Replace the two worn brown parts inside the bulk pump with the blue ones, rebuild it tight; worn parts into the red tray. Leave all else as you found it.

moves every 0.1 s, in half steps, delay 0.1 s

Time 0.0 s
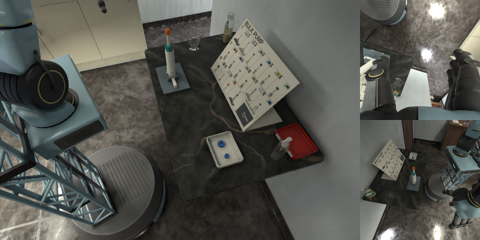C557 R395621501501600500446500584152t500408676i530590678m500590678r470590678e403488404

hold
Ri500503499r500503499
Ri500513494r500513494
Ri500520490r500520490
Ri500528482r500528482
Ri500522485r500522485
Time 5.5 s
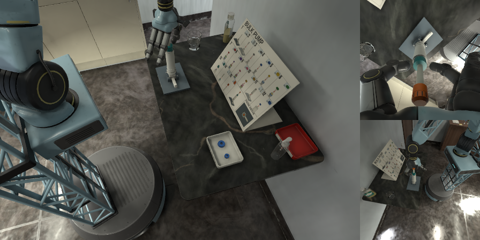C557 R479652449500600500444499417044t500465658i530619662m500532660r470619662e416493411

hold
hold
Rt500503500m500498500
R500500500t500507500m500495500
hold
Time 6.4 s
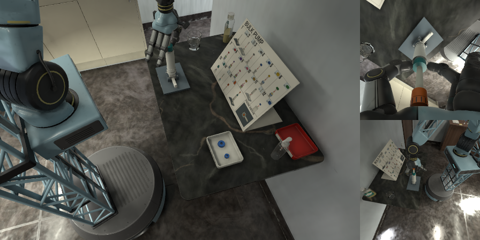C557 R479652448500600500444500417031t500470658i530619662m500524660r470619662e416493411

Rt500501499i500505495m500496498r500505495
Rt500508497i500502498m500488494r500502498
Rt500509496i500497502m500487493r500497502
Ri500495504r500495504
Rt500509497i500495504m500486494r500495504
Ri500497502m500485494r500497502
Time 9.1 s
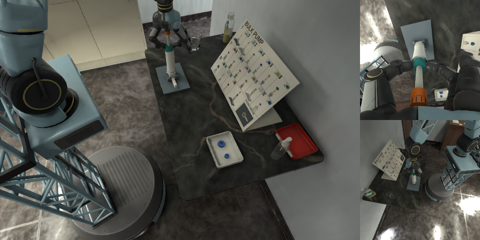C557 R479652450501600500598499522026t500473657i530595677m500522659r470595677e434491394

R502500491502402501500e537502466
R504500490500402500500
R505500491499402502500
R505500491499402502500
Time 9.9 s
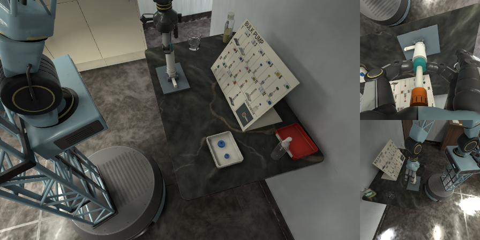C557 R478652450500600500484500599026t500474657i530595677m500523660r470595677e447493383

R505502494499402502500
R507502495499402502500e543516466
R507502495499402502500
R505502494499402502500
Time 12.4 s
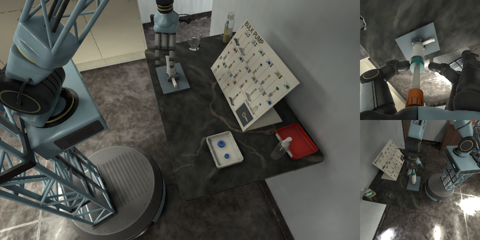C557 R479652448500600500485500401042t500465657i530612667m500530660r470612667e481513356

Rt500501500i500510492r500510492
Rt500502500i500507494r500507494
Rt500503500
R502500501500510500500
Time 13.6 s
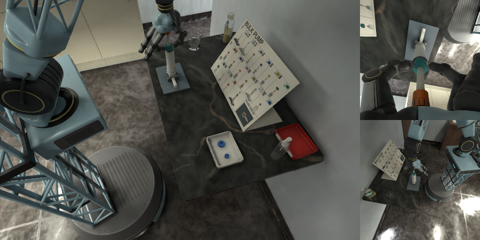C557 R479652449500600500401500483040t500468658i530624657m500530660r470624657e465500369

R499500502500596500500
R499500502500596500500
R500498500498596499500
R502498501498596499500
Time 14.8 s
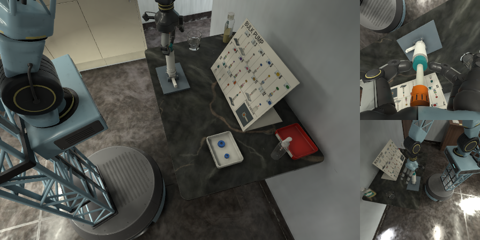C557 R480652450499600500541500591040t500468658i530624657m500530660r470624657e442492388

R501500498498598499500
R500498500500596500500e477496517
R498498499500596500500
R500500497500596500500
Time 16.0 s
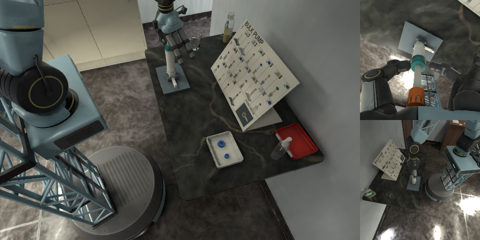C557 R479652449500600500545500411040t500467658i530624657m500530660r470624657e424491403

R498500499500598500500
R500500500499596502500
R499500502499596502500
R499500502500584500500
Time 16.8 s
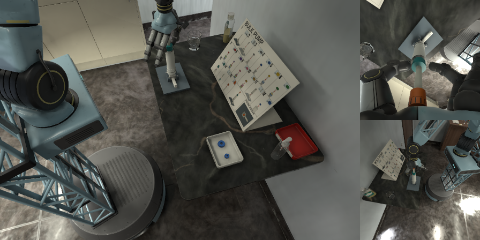C557 R479652448500600500444500417040t500467657i530624657m500530660r470624657e415493411

R500500500t500506500m500495500
hold
Rm500495500
Rt500498500m500495500
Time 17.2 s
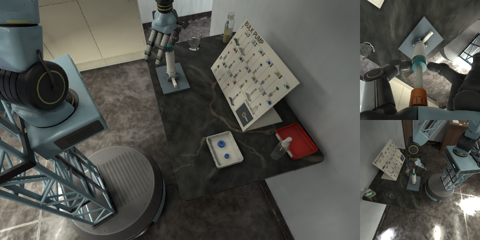C557 R479652449500600500444500417031t500471658i530624657m500526660r470624657e415493411

Rm500495500
Rt500499500m500499500
Rt500504498i500496504m500495497r500496503
Rt500508497i500493506m500490495r500494505
Rt500509497i500493506m500488494r500492506
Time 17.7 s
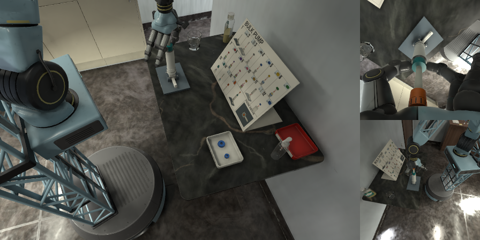C557 R479652449500600500444500417029t500471657i530622660m500523659r470621659e415493411

R500500500500488500500t500509497i500492506m500487494r500492506
R501498498500450500500i500492506r500492506
R501498498500416500500i500492506r500492505
R501498498500404500500i500492505r500492505
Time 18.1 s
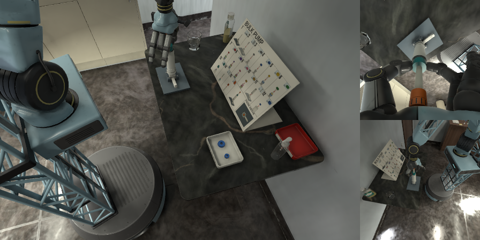C557 R479652449500600500476500403027t500472657i530612667m500522659r470612666e418492408

R501498498500402500500i500492505r500492505
R501498498500402500500i500492505r500493504e533494468
R501498498501402498500i500492505r500493504
R503498497501404498500i500493504r500494504
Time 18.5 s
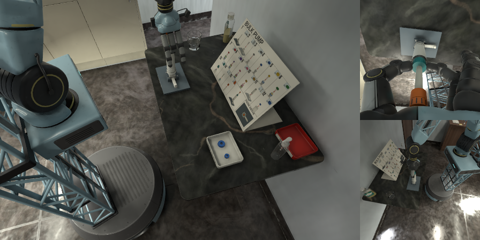C557 R479652449501600500557500418027t500472657i530602674m500522659r470602672e425491402

R501498498500404500500
R503498500500402500500m500487495r500494503
R501498498500402500500
R501498498500402500500
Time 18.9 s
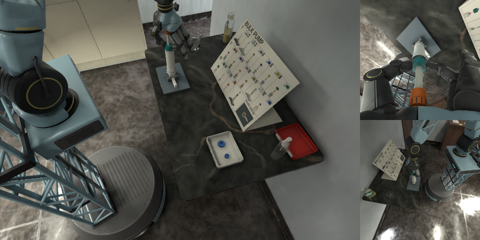C557 R479652449501600500595499470027t500472657i530599675m500522660r470597675e430491397

R503500497502404501500
R503500497500404503500
R501500498500402500500
R503500497500402500500
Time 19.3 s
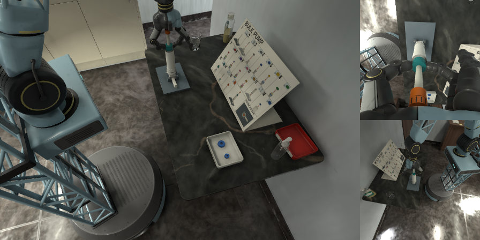C557 R479652450500600500590500544027t500472657i530599675m500522660r470596675e436491392

R503498497500404500500
R503500497499404502500e536506471
R503500497499402502500
R503500497502402501500
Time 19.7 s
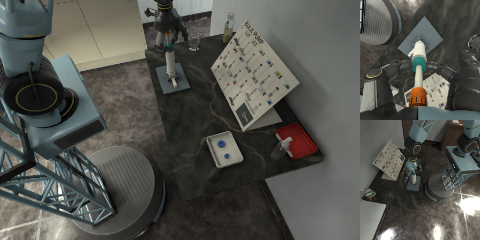C557 R479652450500600499536500593027t500472657i530599675m500522660r470596675e443492387

R503500497502402501500
R504500495499404502500
R504500495499404502500
R504500495500402500500
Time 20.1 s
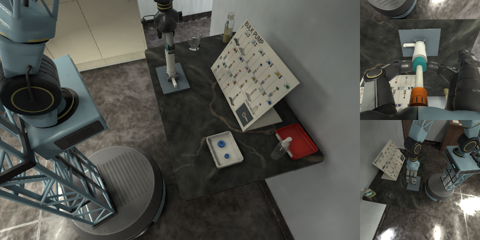C557 R479651450500600500463500593027t500472657i530599675m500523660r470596675e449494381

R504500495502402501500
R505500497499404502500
R505500497499404502500
R503500497499402502500
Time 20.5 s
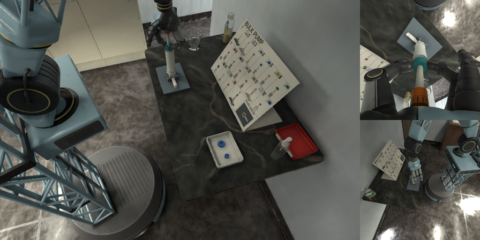C557 R479651450500600500409500542027t500473657i530599675m500524660r470596675e457497375

R504500495499402502500e547522464
R504500495500402500500
R505502497502404501500
R504502495499404502500
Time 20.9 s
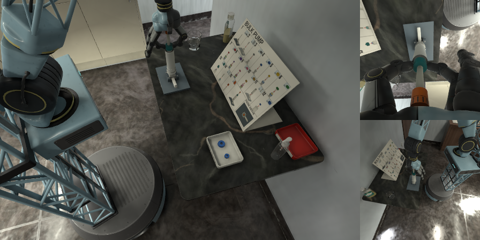C557 R479651450500600500405500469027t500474657i530599675m500524660r470596675e466501367

R505500497499404502500
R505502497502406501500
R504502495502408501500
R503502497499408502500
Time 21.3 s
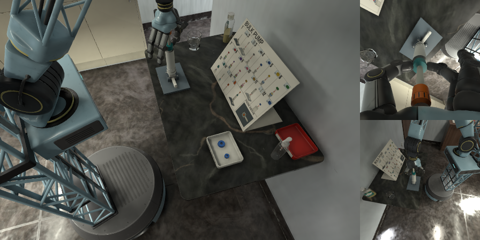C557 R479651449500600500450501413027t500473657i530599675m500523660r470596675e475508360

R503502497499422502500i500498500m500485493r500499501
R503498497500458500500
R503496497
Ri500498501
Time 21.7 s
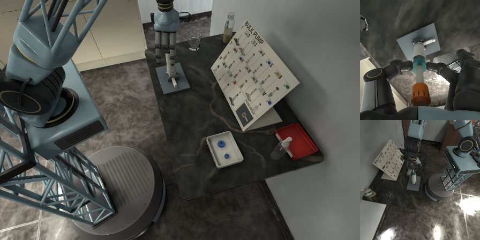C557 R480650449501600500485500401027t500473657i530596675m500523660r470595676e480512357

R498500499
hold
hold
hold
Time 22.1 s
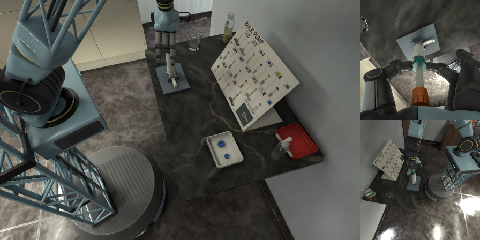C557 R480650449501600500484500401027t500473657i530595676m500523660r470595676e480512357

R500480500
R499460502499502502500t500506498m500488494
R502454510500516500500m500489494
R510462522500534500500t500505498m500490495
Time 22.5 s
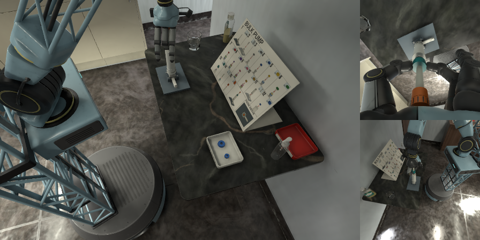C557 R480643450501600500479500402027t500472657i530595676m500523660r470595676e477509355

R515478537502558501500m500491495
R519498548502578501500m500491496e491496550
R521506555500586500500t500505499
R521508555500584500500m500492496
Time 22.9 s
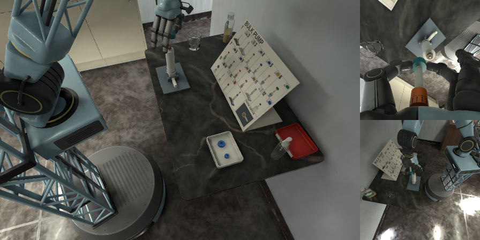C557 R484642460499600500432500427027t500472657i530595676m500523660r470595676e474507365

R517506544500566500500
R513508530501548498500t500505498
R512522523501542498500
R509540526501542498500
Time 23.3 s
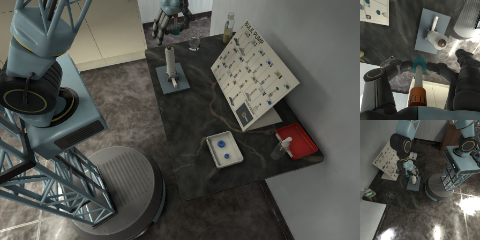C557 R487645467499600501407500463028t500472658i530595676m500523660r470595676e472508375

R514566536500552500500
R516586543500566500500
R519596548500574500500
R519598548501576498500
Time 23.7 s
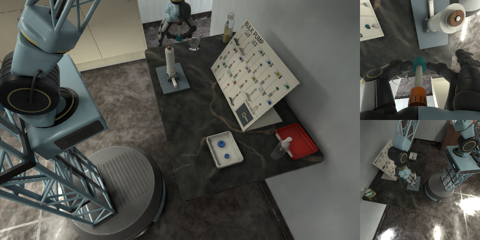C557 R491662477498600500401498510028t500472658i530595676m500523660r470595676e476517391

R519598548501578498500
R519598548503578500500
R521598550503576500500
R519596545500572500500
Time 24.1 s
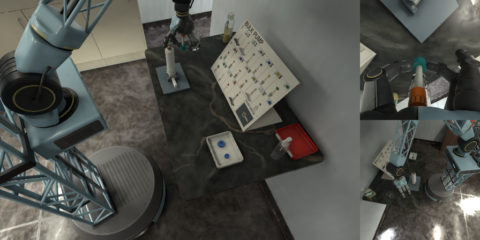C557 R495684487498600502423497564028t500472658i530595676m500523660r470595676e477530409

R511582530500548500500
R505564515501524498500
R503542503
R502524501t500503499m500494498
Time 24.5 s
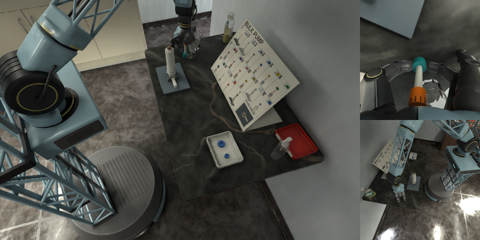C557 R497699492498600501441498581028t500472658i530595676m500523660r470595676e477541419

R500512497t500501499m500498499
Rt500499500m500501500
hold
Rt500499500
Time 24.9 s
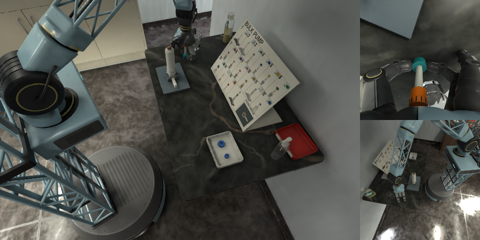C557 R497699491497600504441495581031t500471658i530596676m500525660r470596676e479541418

Rt500499500m500501500
Rt500497500m500503500
Rt500493500i500506497m500508500r500506497
Rt500494500i500515492r500515492
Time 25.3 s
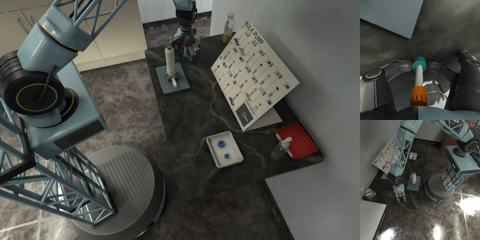C557 R497699491497600504441495581036t500468658i530596675m500528660r470596676e479541418

Rt500497500i500517490m500504500r500517490
Rt500501500i500526481r500526481
Rt500501500i500518487r500518486
Ri500511492r500511491
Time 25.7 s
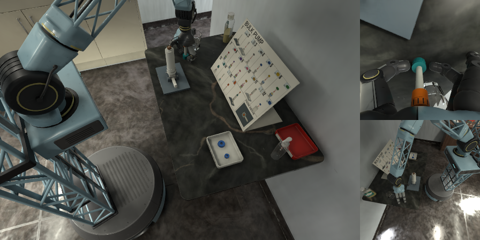C557 R497700492498600502441497581043t500466658i530622659m500532660r470622659e478541419

Rr500503498
hold
hold
R500484500i500501499
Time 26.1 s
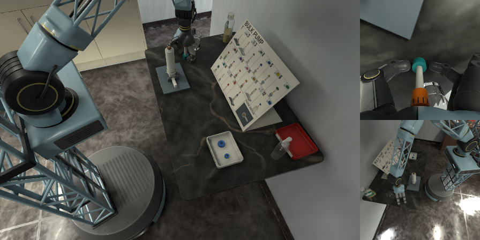C557 R497700491498600502441498581043t500466658i530623658m500532660r470625656e477541420

R500462500
R500432500
R500408500i500502498
R500390500
